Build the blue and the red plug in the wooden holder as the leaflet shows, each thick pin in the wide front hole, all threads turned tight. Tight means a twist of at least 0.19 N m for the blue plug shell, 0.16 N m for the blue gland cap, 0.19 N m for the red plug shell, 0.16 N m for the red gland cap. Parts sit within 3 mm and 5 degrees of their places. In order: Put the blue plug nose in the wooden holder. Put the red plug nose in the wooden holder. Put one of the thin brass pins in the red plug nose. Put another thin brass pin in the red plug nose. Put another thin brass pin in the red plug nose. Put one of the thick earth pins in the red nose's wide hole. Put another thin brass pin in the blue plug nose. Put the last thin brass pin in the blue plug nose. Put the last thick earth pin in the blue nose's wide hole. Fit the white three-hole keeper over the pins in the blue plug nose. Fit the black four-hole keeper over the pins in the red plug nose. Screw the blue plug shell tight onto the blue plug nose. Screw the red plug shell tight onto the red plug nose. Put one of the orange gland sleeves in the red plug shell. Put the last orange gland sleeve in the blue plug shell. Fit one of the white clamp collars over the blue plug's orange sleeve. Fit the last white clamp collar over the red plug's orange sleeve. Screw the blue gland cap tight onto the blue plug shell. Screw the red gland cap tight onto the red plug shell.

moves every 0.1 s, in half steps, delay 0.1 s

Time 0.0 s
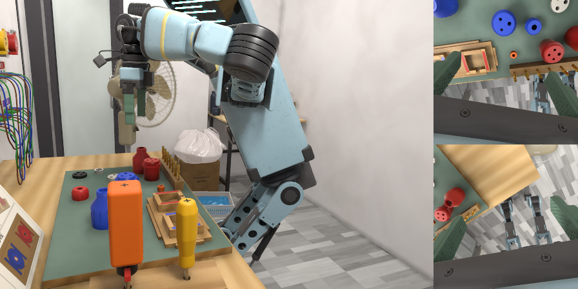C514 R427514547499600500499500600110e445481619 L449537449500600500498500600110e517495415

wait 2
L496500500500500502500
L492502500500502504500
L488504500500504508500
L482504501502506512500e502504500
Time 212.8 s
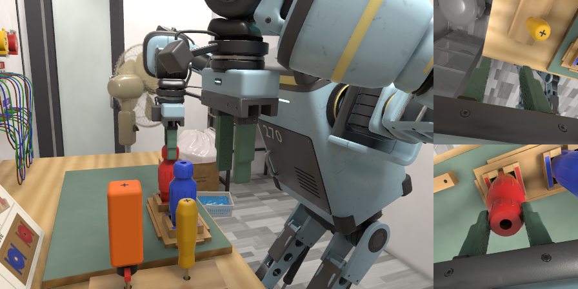C514 R473556433499600500509500400041e459486507 L507533344500600500458500591039e575507323

R498506502500604500500
R498504502502606500500
R498504502502606500500
R500504502502598500500
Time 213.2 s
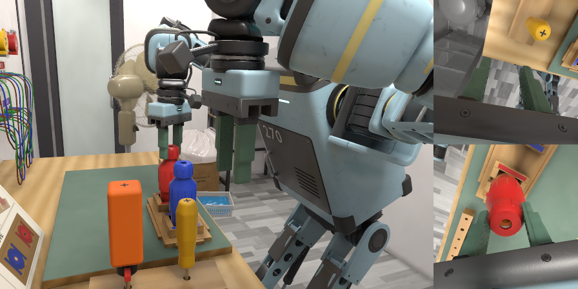C514 R473556433500600500435499424041e462480506 L507533344500600500458500591039e575507323

R500504502500562500500
hold
hold
R498504502502500500500
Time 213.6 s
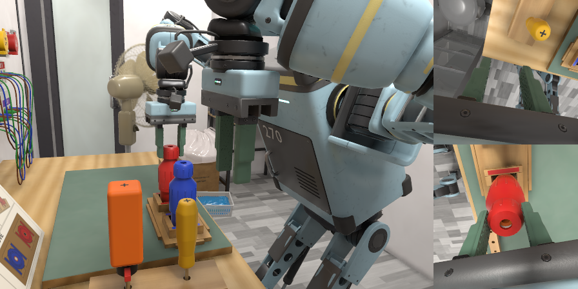C514 R473556433499600499412499453041e464478506 L507533344500600500458500591039e575507323

hold
R500504502502500500510
R500502502500500500509
R498500502500492500500
R498498500500454500500
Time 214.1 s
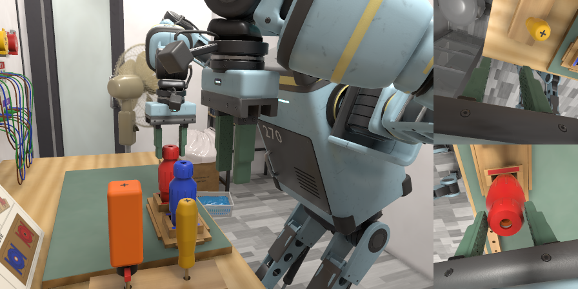C514 R473556433499600500412499453050e463478506 L507533344500600500458500591039e575507323

R500500498502412500500
R500500500502394500500e486524503
R500500500500392500500
R502500500500392500500
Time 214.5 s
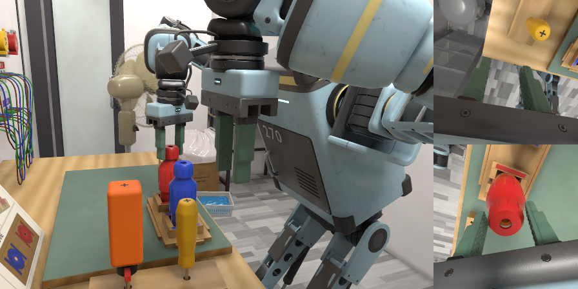C514 R473556433499600500458500409050e460483506 L507533344500600500458500591039e575507323

R500502500500392500500
R500500500500392500500
R500500500500392500500e492520500
R500500500500392500500
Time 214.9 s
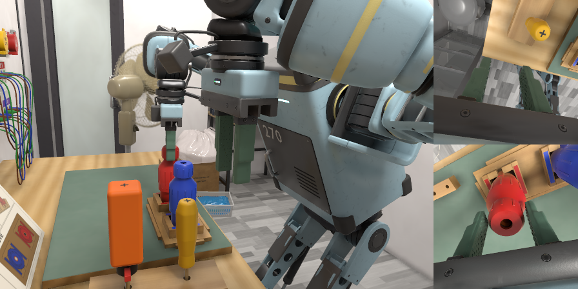C514 R473556433499600500538500408050e458489507 L507533344500600500458500591039e575507323

R500500500500392500500
R500500500500392500500
R500500500500390500500e494518500
R500500500500392500500
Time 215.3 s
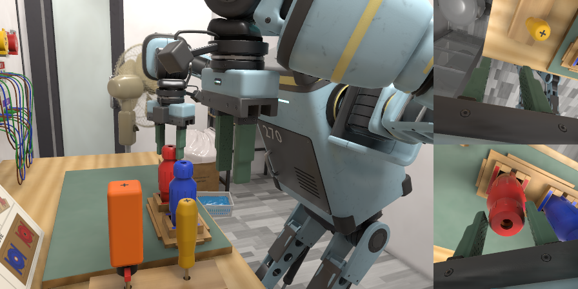C514 R473556433499600500594501466050e456494507 L507533344500600500458500591039e575507323

R500500500500392500500
R500502500500392500500
R500500500500392500500e494516500
R500500500500392500500
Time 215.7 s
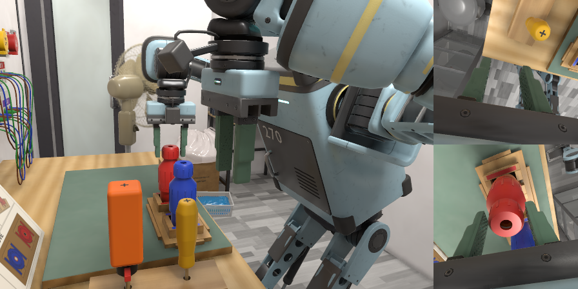C514 R473556433499600500593501536050e455498507 L507533344500600500458500591039e575507323

R500500500500392500500
R500502500500390500500e496516500
R500500500500392500500
R500500500502392500500
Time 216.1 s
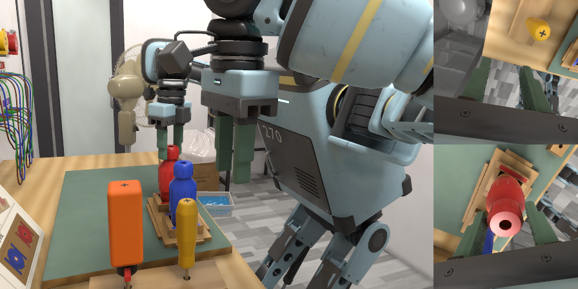C514 R473556433499600500526501596050e454502507 L507533344500600500458500591039e575507323

R500500500500400500500
R500500500500438500500
R500500500500478500500
hold
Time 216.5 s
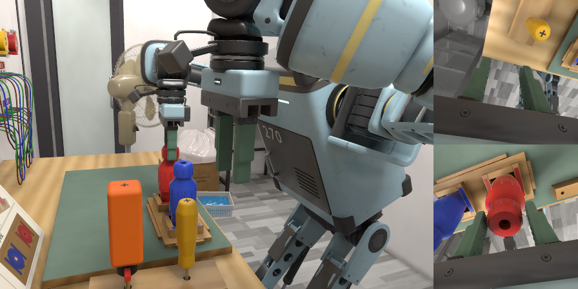C514 R473556433499600500469500595050e453505507 L507533344500600500458500591039e575507323

R500500500500500500487
hold
hold
hold
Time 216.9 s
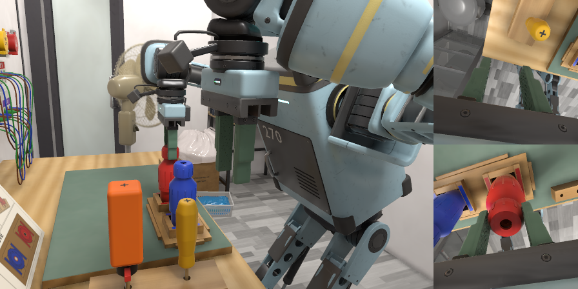C514 R473556433499600500468500595041e453505507 L507533344500600500458500591039e575507323

R500500500500504500500
R500504500500518500495e502490500
R500508500500536500500
R500508500500564500500
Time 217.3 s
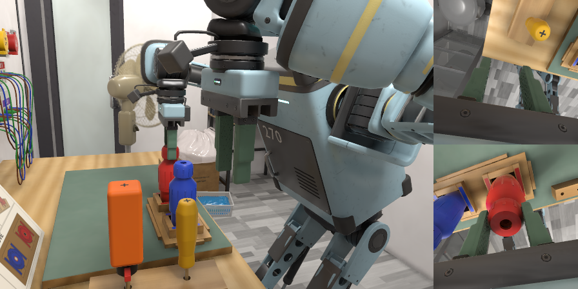C514 R473556433499600500474500596041e453504507 L507533344500600500458500591039e575507323

R500508500500590500500
R500508500500604500500
R500508500500606500500
R500508500500606500500e504482500
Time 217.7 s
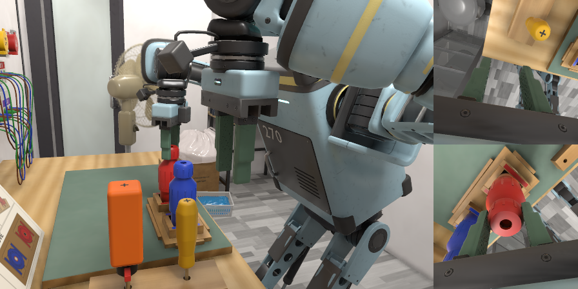C514 R473556433499600500544500590041e454501507 L507533344500600500458500591039e575507323

R500508500500606500500
R500506500500606500500
R500506500500606500500
R500506500500606500500
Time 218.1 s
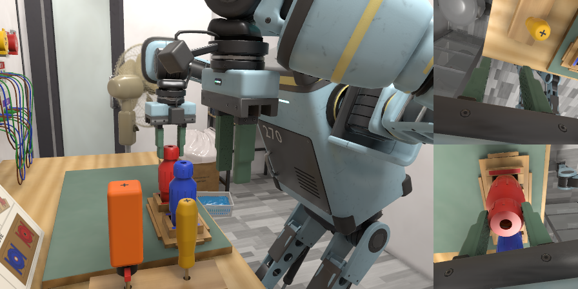C514 R473556433500600500595500532041e455497507 L507533344500600500458500591039e575507323

R500506500500606500500e506480500
R500506500500606500500
R498506500500606502500
R498506500500604502500
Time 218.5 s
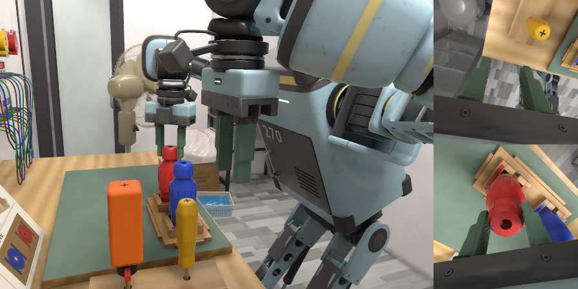C514 R473556433500600500589500455041e456493507 L507533344500600500458500591039e575507323

R498506500500606500500e508478500
R498506500500606500500
R498506500500606502500
R498506502502606502500
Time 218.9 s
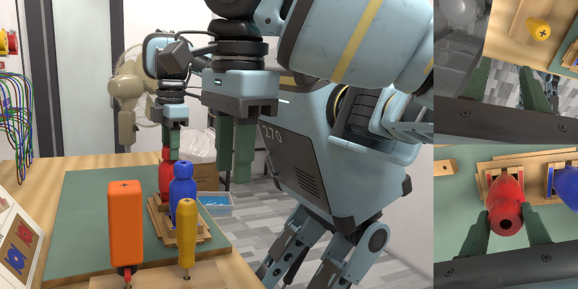C514 R473556433500600500540500408041e458490507 L507533344500600500458500591039e575507323

R498506502500606500500e512474496
R498506502500606500500
R498506502502606500500
R498506500502606500500
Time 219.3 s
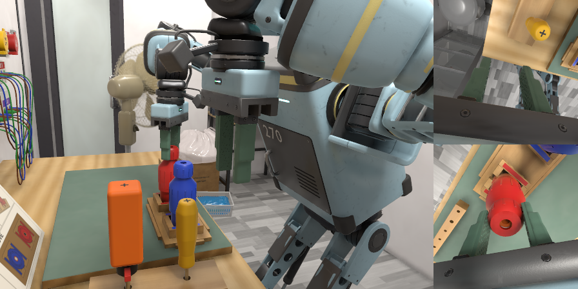C514 R473556433500600499462499407041e460484507 L507533344500600500458500591039e575507323

R498506502502598500500
R498504502502562500500
hold
hold
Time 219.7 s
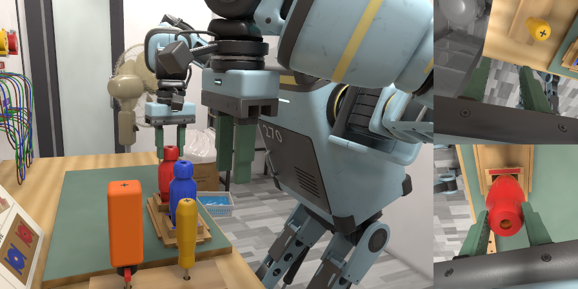C514 R473556433500600500413500450041e462480506 L507533344500600500458500591039e575507323

hold
R500502502500500502510
R500502502500494502509
R500500500502454500500
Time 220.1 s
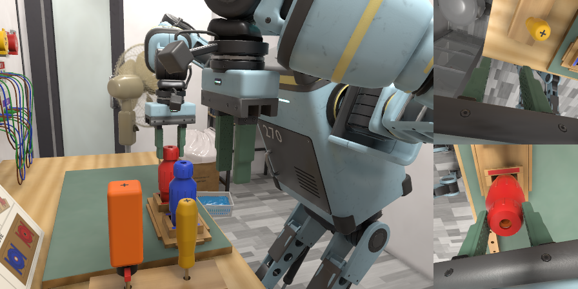C514 R473556433499600500413499451049e462480506 L507533344500600500458500591039e575507323

R500500500502412500500e490518502
R500500500500396500500
R500500500500392500500
R500500500500392500500
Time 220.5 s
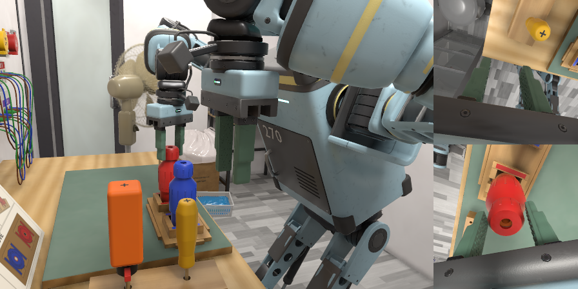C514 R473556433499600500450500413050e461483506 L507533344500600500458500591039e575507323

R500500500500392500500
R500500500500392500500e490522504
R500500500500392500500
R500500500500392500500
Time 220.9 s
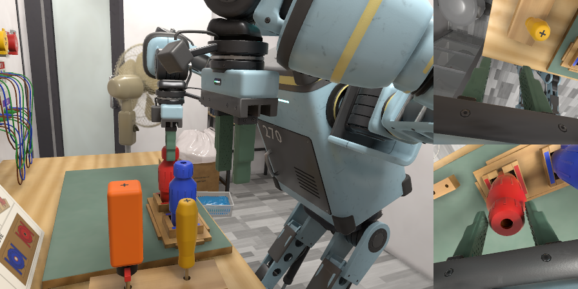C514 R473556433499600500540500408050e457491507 L507533344500600500458500591039e575507323

R500500498500392500500
R500500500500392500500e494518500
R500500500500390500500
R500500500500392500500
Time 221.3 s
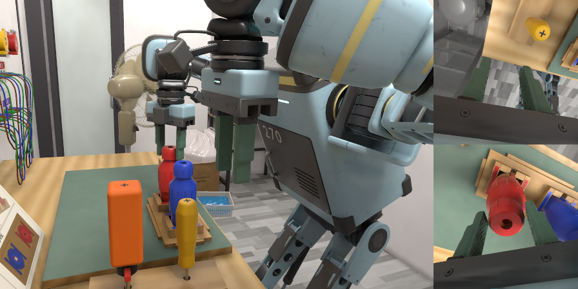C514 R473556433499600500590500457050e456494507 L507533344500600500458500591039e575507323

R500502500500392500500
R500500500500392500500e496514498
R502500500500390500500
R500500500500392500500
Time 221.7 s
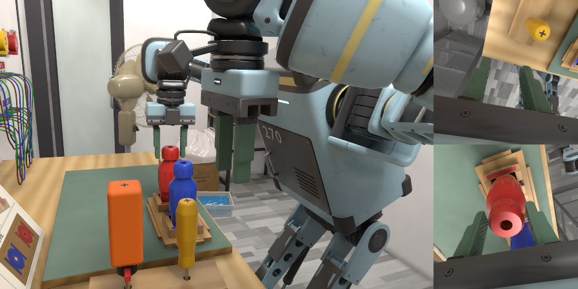C514 R473556433499600500593501537050e455499507 L507533344500600500458500591039e575507323

R500502500500392500500
R500500500500392500500e498508500
R500502500500390500500
R500500500500392500500
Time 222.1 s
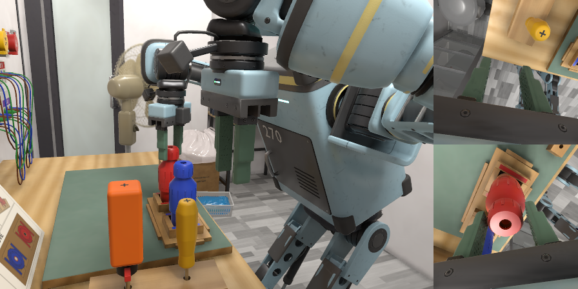C514 R473556433499600500535500594050e454502507 L507533344500600500458500591039e575507323

R500498500500400500500
R500500500500438500500
R500500500500480500500
R500500500
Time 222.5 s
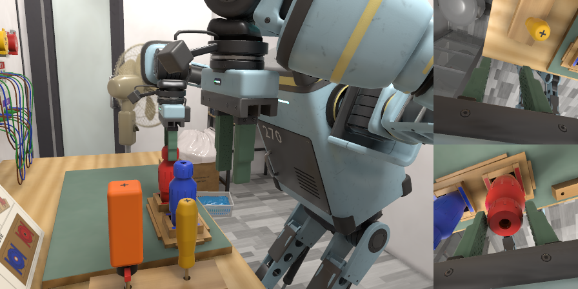C514 R473556433500600500469500595050e453505507 L507533344500600500458500591039e575507323

R500500500500500500488
hold
hold
R500500500500500500496
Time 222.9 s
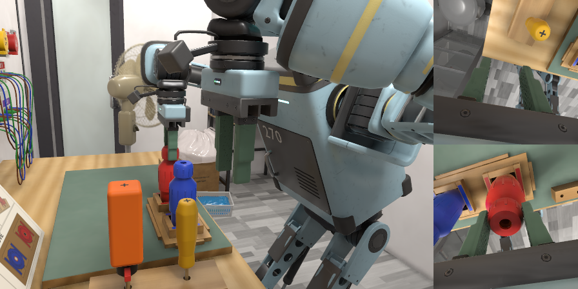C514 R473556433500600500467500595040e453505507 L507533344500600500458500591039e575507323

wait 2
R500500500500504500500
R500504500500516500500
R500506500500534500500
R500508500500566500500
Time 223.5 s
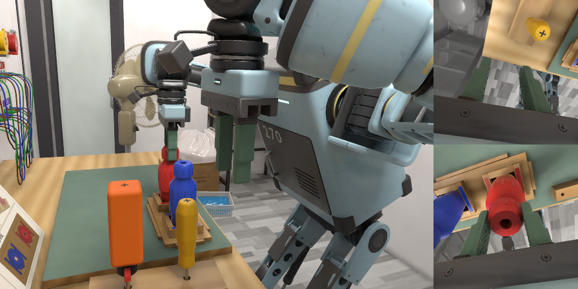C514 R473556433499600500476500597040e453505507 L507533344500600500458500591039e575507323

R500508500500596500500e502488502
R500508500500608500500e504482500
R500508500500608500500e502484504
R498506502500608500500e502486504
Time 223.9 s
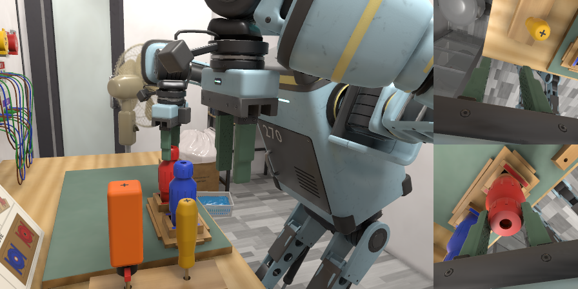C514 R473556433499600500535500594040e454502507 L507533344500600500458500591039e575507323

R500506502500610500500
R500506500500610500500
R500506500500610500500
R500506502500608500500e506480500
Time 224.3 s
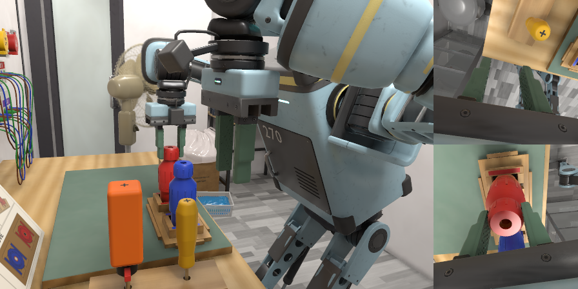C514 R473556433499600500592501538040e455499507 L507533344500600500458500591039e575507323

R500506502500608500500
R500506502500608500500
R500506500500608500500
R500506500502610500500
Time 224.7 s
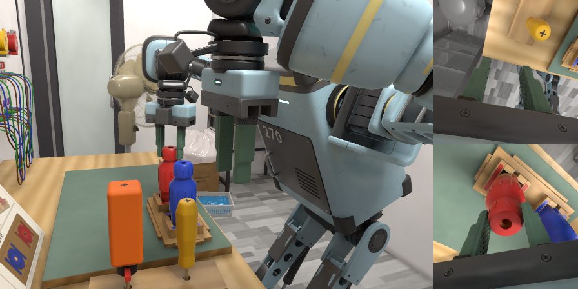C514 R473556433499600500591500459040e456495508 L507533344500600500458500591039e575507323

R500506502500610500500e508478498
R500506502500610500500
R500506502500608500500
R500506500502608500500e512474494
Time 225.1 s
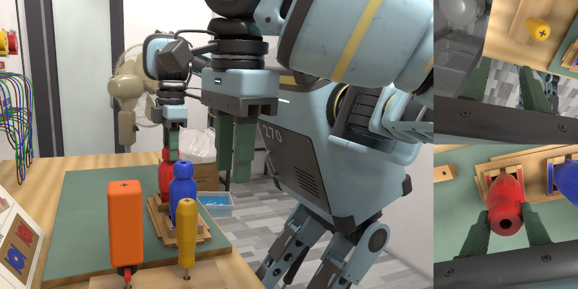C514 R473556433499600499531500405040e457490507 L507533344500600500458500591039e575507323

R500506500502608500500
R500506502500610500500
R498504502500602500500
R498504500500566500500
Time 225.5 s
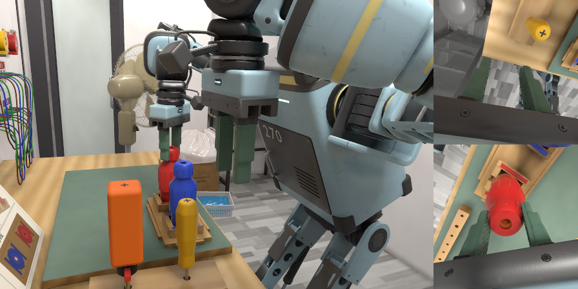C514 R473557433499600500452499412040e460485507 L507533344500600500458500591039e575507323

R500504500
R500504500500508500504
hold
hold
hold
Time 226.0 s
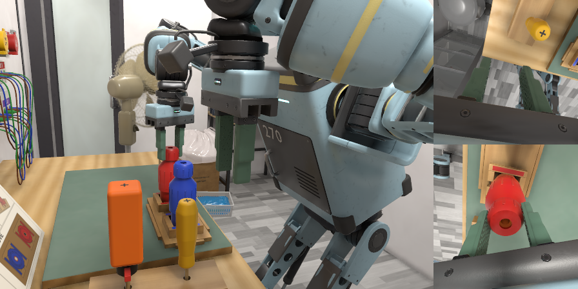C514 R473557433499600500430499428041e461483506 L507533344500600500458500591039e575507323

hold
R500502500500500500500
R500502500500496500500
R500502500500492500500
R500502500500490500511
hold
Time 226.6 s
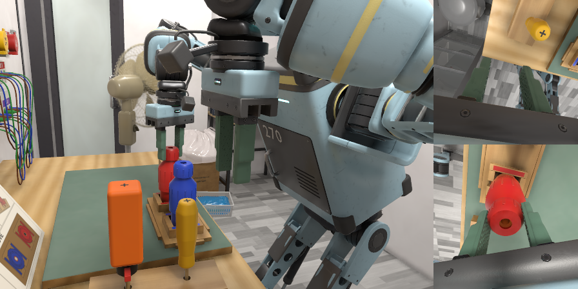C514 R473557433499600500434499425048e460484506 L507533344500600500458500591039e575507323

R500500500
R500500500500498500500
hold
R500500500
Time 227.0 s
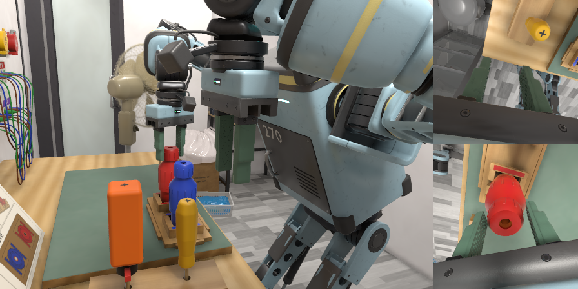C514 R473557433499600500435499424052e460484506 L507533344500600500458500591039e575507323

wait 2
R500478500
R500454502500494500500
R500426512500474500500
R499408528500454500500
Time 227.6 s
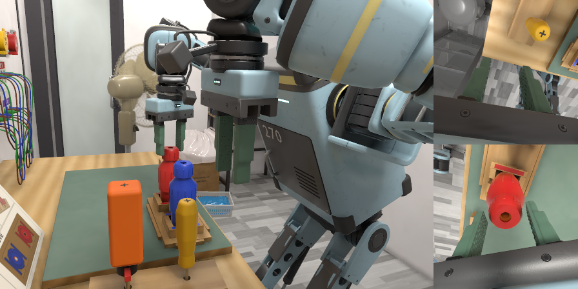C514 R473552433499600500436499423052e461482507 L507533344500600500458500591039e575507323

R496414560500442500500
R498438592502438500500e502488594
R497470612502436500500e499506610
R497496620500434500500e497528618
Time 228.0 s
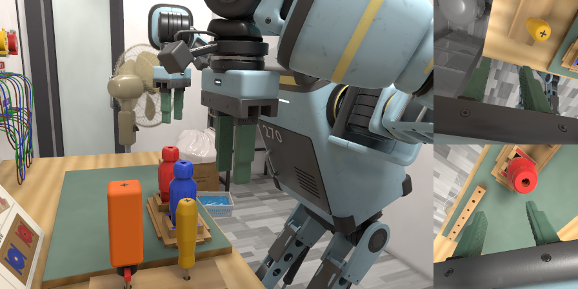C514 R473534446499600500472500404052e462478522 L507534344500600500458500591039e575507323

R497512618500438500500e501540618
R498518608502444500500e508540606
R499512580502460500500
R500508554502478500500
